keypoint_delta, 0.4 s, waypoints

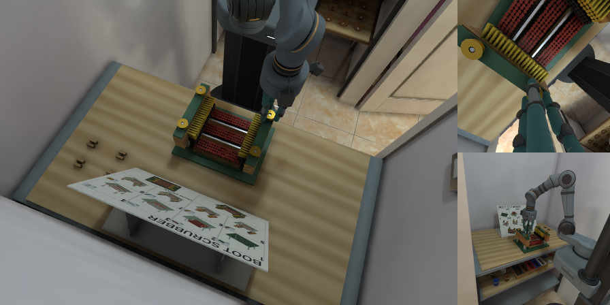R 152 684 428, 0 100 1, -88 0 47, 27. Base. Camera 838, 5 91 41, 100 -5 0

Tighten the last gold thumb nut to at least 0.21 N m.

R501500499464500481533500518
